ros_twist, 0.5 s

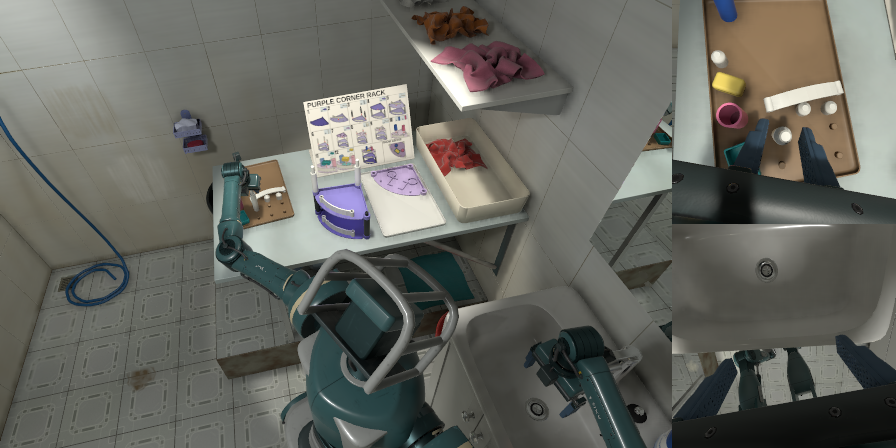R 381 -202 181, 0 0 -100, -18 -98 0, 110. L 107 871 107, 28 42 -86, 82 -57 0, 35. Base. Camera -171 -304 1165, 31 60 -74, 85 -52 -6

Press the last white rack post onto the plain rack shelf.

right_twist: {linear: {x: 0.000, y: 0.000, z: 0.000}, angular: {x: 0.00, y: 0.00, z: 0.00}}
right_gripper: {position: 0.110}
left_twist: {linear: {x: 0.000, y: 0.000, z: -0.060}, angular: {x: 0.00, y: 0.00, z: 0.00}}
left_gripper: {position: 0.000}
cmd_vel: {linear: {x: 0.000, y: 0.000}, angular: {z: 0.000}}
